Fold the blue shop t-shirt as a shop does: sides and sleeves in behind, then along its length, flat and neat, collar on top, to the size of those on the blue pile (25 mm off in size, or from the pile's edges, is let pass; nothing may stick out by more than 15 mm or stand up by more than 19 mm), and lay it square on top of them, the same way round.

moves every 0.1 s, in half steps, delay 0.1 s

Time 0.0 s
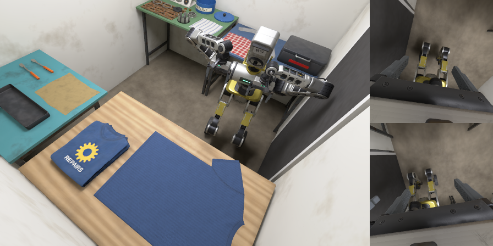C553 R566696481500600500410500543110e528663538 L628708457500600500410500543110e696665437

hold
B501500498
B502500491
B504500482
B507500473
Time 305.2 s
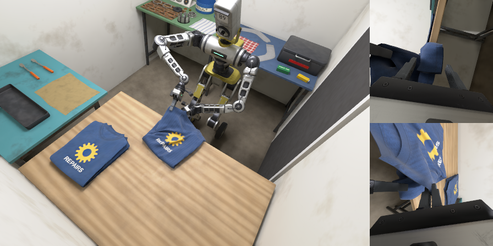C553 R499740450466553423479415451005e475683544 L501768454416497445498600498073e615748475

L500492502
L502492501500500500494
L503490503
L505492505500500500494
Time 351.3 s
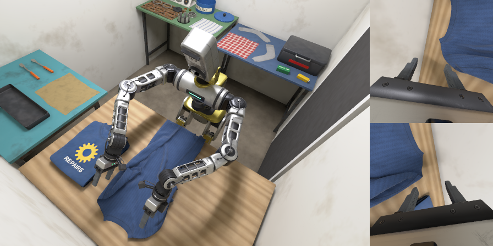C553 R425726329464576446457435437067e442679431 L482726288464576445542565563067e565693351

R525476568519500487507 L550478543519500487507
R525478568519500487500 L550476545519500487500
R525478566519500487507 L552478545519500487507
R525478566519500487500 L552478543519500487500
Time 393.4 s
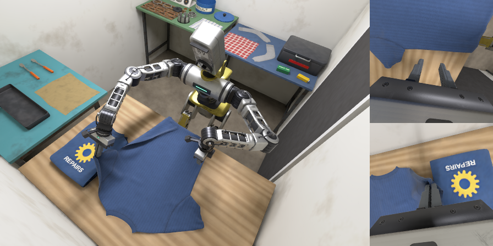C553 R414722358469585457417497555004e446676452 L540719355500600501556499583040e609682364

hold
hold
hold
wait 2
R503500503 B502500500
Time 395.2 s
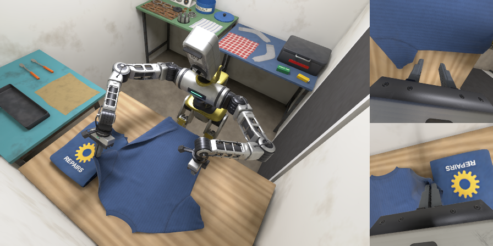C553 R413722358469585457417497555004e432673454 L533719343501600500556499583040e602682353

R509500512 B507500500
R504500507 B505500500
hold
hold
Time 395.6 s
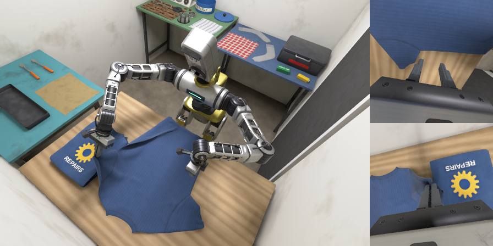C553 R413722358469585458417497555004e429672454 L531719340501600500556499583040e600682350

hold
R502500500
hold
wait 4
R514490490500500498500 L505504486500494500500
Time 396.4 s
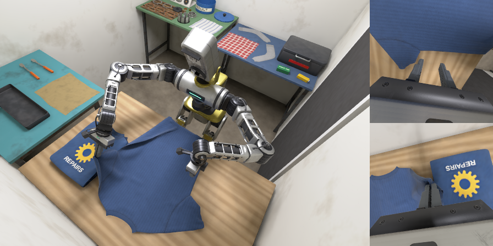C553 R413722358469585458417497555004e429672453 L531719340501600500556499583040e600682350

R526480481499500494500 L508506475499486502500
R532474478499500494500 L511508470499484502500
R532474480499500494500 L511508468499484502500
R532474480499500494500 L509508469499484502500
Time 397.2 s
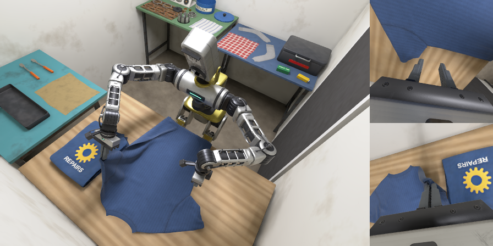C553 R427714350476587456417505555004e435669445 L535722329498600498538503593040e604684350

R544492470494500493500 L511506468499484502500
R544490470494500493500 L509506469499484502500
R544494470496500493500 L507508471499486502500
R547504472496500493500 L509508471499486502500
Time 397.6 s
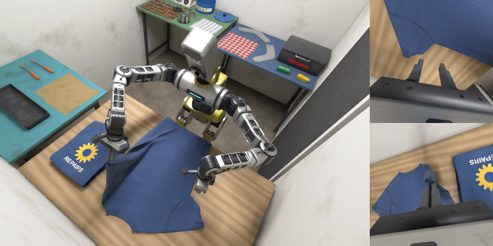C553 R436712344480586453417510555004e438668441 L537723323497600496527504596040e605685351

R547514474495500495500 L511508470497484503500
R547518474495500495500 L509508471497484503500
R547520472497500495500e519504477 L509508471499484502500
R547520472497500495500 L511508468499484502500
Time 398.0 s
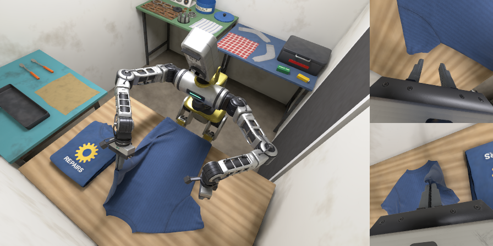C553 R447715338484585451418516555004e442670435 L540726316495600494515506599040e605686351

R547518472495500495500 L509508471498486500500
R547518472494500493500 L506510476498488500500
R545520474496500493500 L501512481499488502500
R538528478497500495500 L502514483499488502500
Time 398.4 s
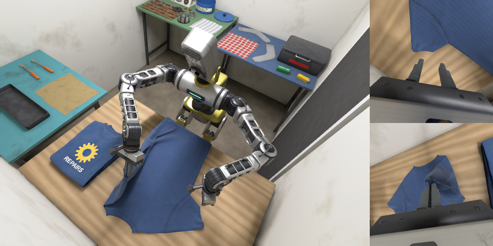C553 R456718333487585448419521554004e446672431 L542727311495600493505507600040e605687351

R531534482 L502512483499488502500
R527538485498500499500 L502512483500488502500
R526538487496500499500e511510487 L502514483500490502500
R528538487 L502514485499490502500
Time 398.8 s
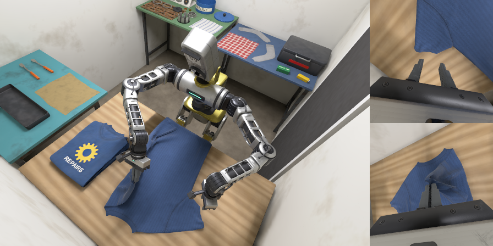C553 R464725329489584447419524554004e449675427 L542730307494600492496508600040e605688350

R527536485498500499500 L502514485499488502500e498498499
R525536485497500497500 L502514483500488502500
R526538487 L500514484500488502500
R525538485498500499490 L502514483499488502500
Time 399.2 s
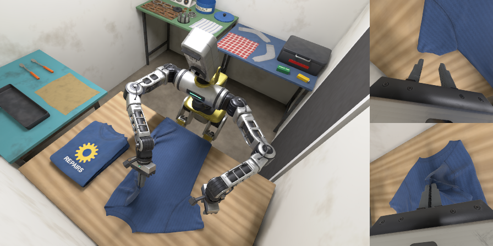C553 R470733326490583445420526554004e452679424 L543733303493599491487508599040e604688350

R525538485498500499500 L502512483498490500500
R520538489498500499500 L502512483500490500500
R515540494498500499500 L502514483500488502500
R511540495498500499500 L504514483499488502500
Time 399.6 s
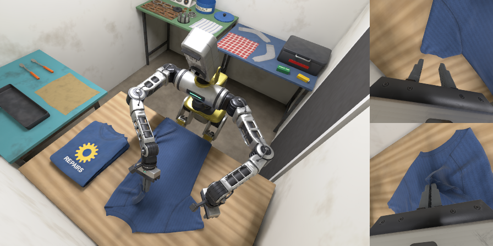C553 R475742323491582444420528553003e455684421 L543736300493599490479508597040e603689350

R513540495 L502514483499490502500
R513540493500500498500 L502514483499490502500
R513540493497500497500e512516491 L502514483500488502500
R511540495e511514493 L502512483500488502500
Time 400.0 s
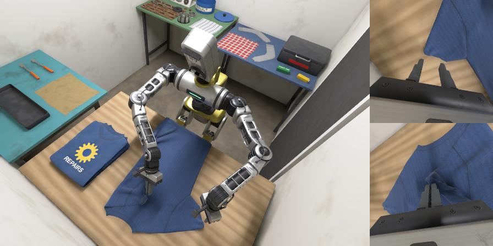C553 R478751322492582443420529553003e457689419 L544739296492599489471508595040e602691350

R511536495e511520493 L500512485499490502500
R507522496500500498500 L502508491498494500500
hold
L500500500
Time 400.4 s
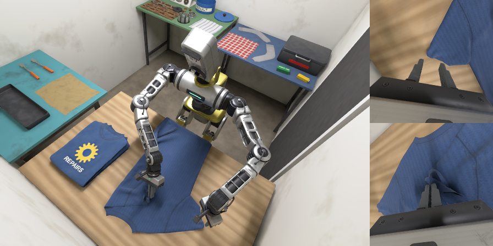C553 R480758321493581442421531553003e459693418 L544742293492599488464508593040e601692349

hold
R500500500
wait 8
R498502500
R498504500
R499506502
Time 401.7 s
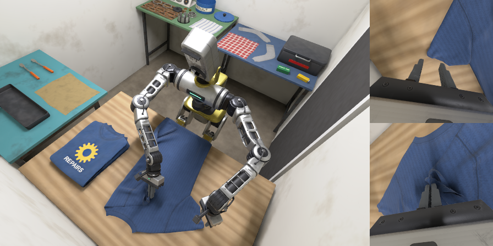C553 R480758321494581442421531553003e459693418 L544742293492599488464508593040e601692349

R499504502500500500510
R500502500500500500508
R501500498500500500516
R505498497
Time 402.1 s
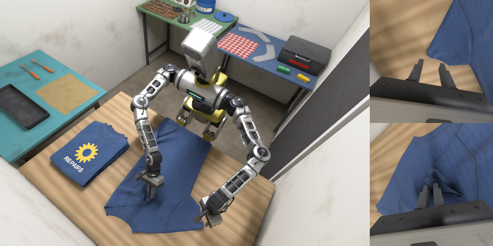C553 R480759321494581442421531553011e459693418 L544742293492599488464508593040e601692349

R505496497500500500510
R507492496
R507486494
R509484494
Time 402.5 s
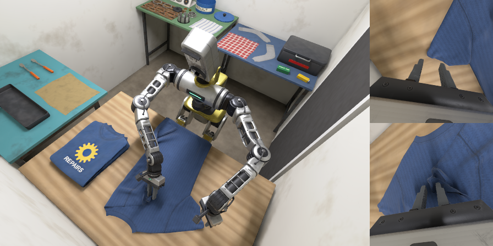C553 R481758321494581442421531553023e460693417 L544742293492599488464508593040e601692349

R507482494
R504472501504500501500
R502462510509498502500
R501456514509498502500
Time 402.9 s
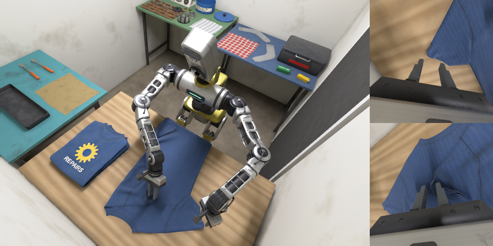C553 R482752320493583444421529553023e461691417 L544742293492599488464508593040e601692349

R498458515511496501506
R486464526513490503500
R470468536514484507504
R465472540516482506500e472470521
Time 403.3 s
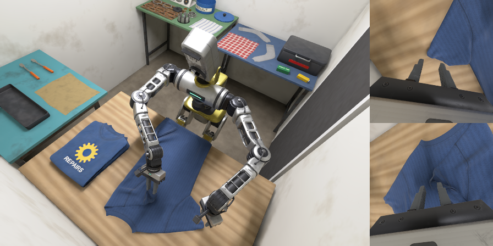C553 R480744325494587451417523551033e459686418 L544742293492599488464508593040e601692349

R465472542516480506505e472474521
R465472542516480506500e472482521
R463472542516480506504e476484518
R465472542516480508500e480480519
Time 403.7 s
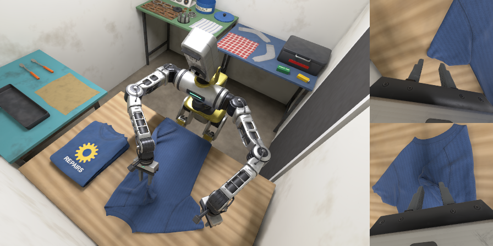C553 R472737334496592461409513540042e452680423 L544742293492599488464508593040e601692349

R465472542516480508504
R465472540516480506500
R465472540518482506504
R465472542518482506500
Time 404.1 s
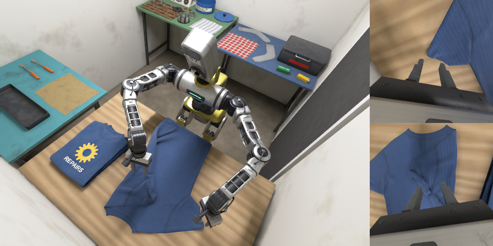C553 R463730344495596473403502525050e447676428 L544742293492599488464508593040e601692349

R467474539516480506505
R473482532512478505500
R481490523510474506505
R484492520507474504500
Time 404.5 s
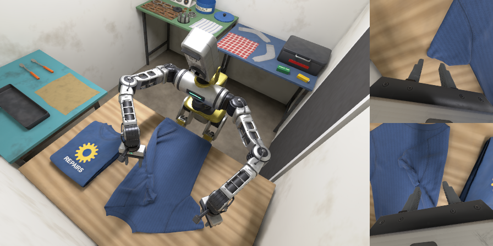C553 R457726350495598480401497511060e444674431 L544742293492599488464508593040e601692349

R486492520507474504505e493490512
R486492518507474504500
R486492518507474504505
R486494520507474502500
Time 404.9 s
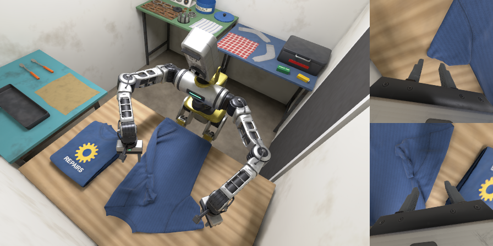C553 R454724355495599485401493487070e442673434 L544742293492599488464508593040e601692349

R486492520507474502505
R486492520507474504500
R486492518507474504505
R486494520507474504500
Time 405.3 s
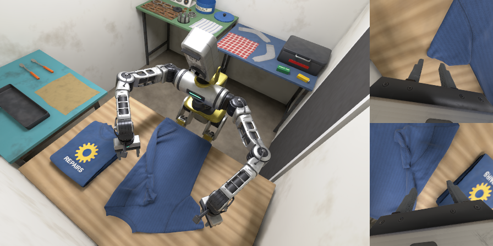C553 R451723358495599488405491470080e441672436 L544742293492599488464508593040e601692349

R486494518507476504500
R490496511505484503500
R497498503
hold
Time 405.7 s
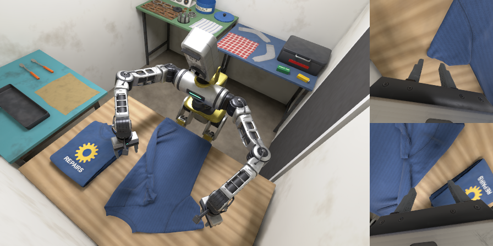C553 R449722361494599491411491456080e440672437 L544742293492599488464508593040e601692349

hold
R500512482491510498490
R497526462485520498480
R497532455483524498500e506512490
R497530455481524499490
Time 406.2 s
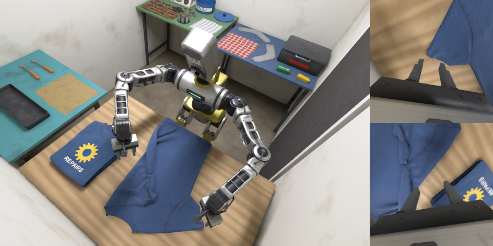C553 R448724357494599486408490463060e440674436 L544742293492599488464508593040e601692349

R497528455481524497500
R497532455481522497490
R497530455481522499500
R497530455483524498490
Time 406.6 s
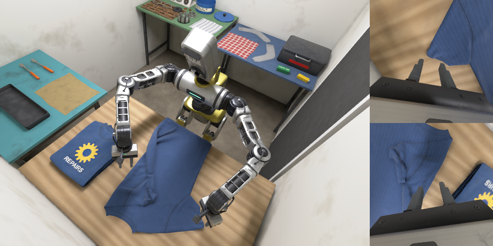C553 R448731348493596474402488482040e441677433 L544742293492599488464508593040e601692349

R497530455481524499500
R495530456481524499490
R497530455481522497500
R498530457481522497497
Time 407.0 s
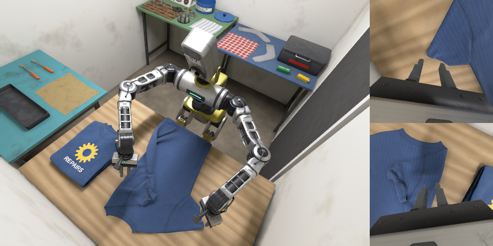C553 R448739337489592462401489504020e444684429 L544742293492599488464508593040e601692349

R496528466484520496500
R496526474486518495497e510512489
R497524478486518495500
R499524478486518495497
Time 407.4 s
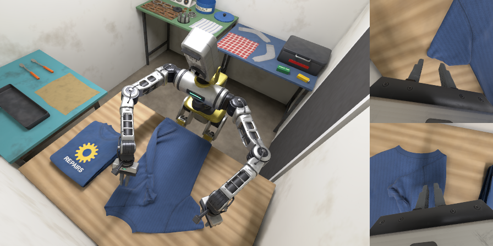C553 R447744330486588454402494518014e447687426 L544742293492599488464508593040e601692349

R497526478488516495500
R497524478488516493500
R497524480488516493500
R497524480486516495496
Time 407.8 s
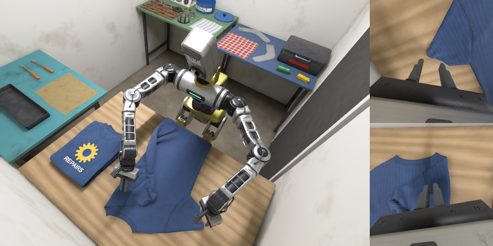C553 R447750325484584448405501531011e449691424 L544742293492599488464508593040e601692349

R497526478486518495500
R497524478488516495500
R497522488493510496500
R499518496
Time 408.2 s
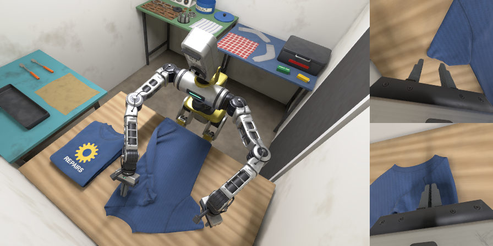C553 R446755321481580443410508542004e452696422 L544742293492599488464508593040e601692349

R500518500
R500516500
R500516500
R498516500
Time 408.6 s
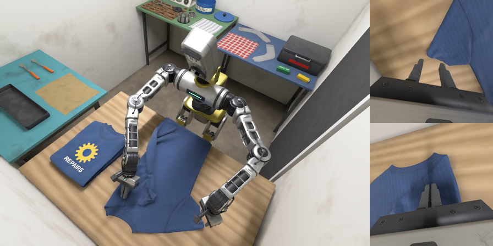C553 R446759320481579442410510543004e453699422 L544742293492599488464508593040e601692349

R495510503
R489502507
R484500508
R484500508
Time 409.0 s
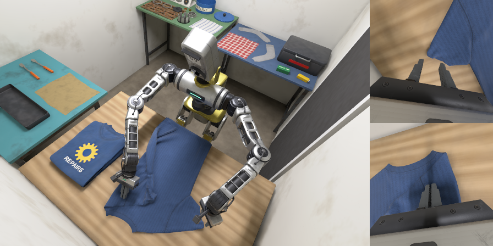C553 R444761321480579442410509543004e451699423 L544742293492599488464508593040e601692349

R485500508
R484500508
R484500508
R486500510
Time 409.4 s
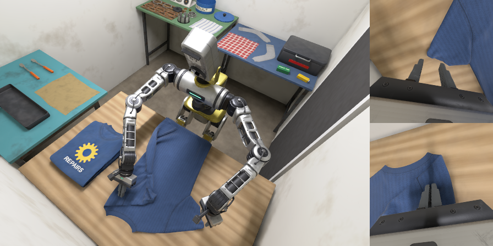C553 R441761322480579442410509543004e450699424 L544742293492599488464508593040e601692349

R486500510e491490504
R484500508e493490504
R485500508e491500506
R485502508e492502508
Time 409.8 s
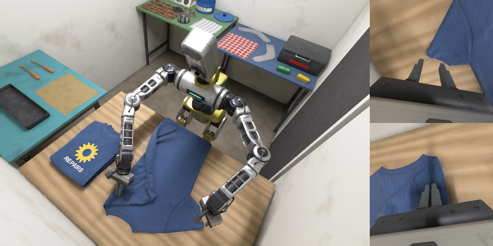C553 R438761324480579442410509543004e448698426 L544742293492599488464508593040e601692349

R485502508
R486498510
R494486510
R500470508
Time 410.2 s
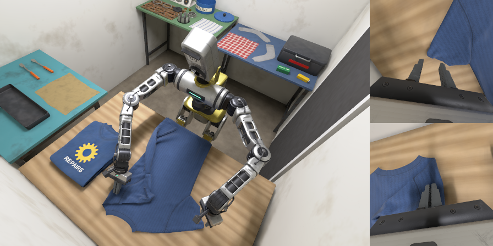C553 R435761326481579442410510543004e445697428 L544742293492599488464508593040e601692349

R502462510
R504464509
R503478505
hold
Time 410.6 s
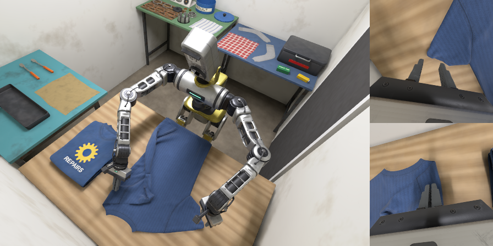C553 R435754328480579442410509543004e442693430 L544742293492599488464508593040e601692349

R500500500
hold
R502500501502500500500
R519500512510498498500
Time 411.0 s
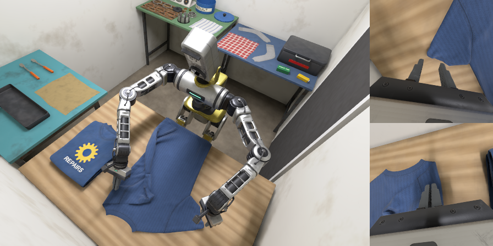C553 R435753328480579442410509543004e442693430 L544742293492599488464508593040e601692349

R537498524516498496500
R543496531519498493500
R543498531521498493500
R543498531521496493500e506482492
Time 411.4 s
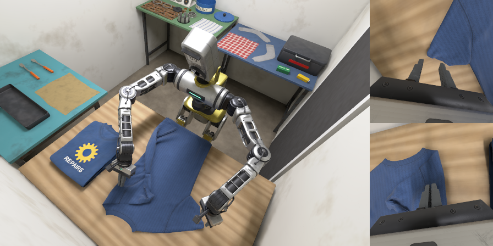C553 R444752335485587454410507543004e442690430 L544742293492599488464508593040e601692349

R545498530521496493500
R545498530521496493500
R545498530519496493500
R545498530519498493500
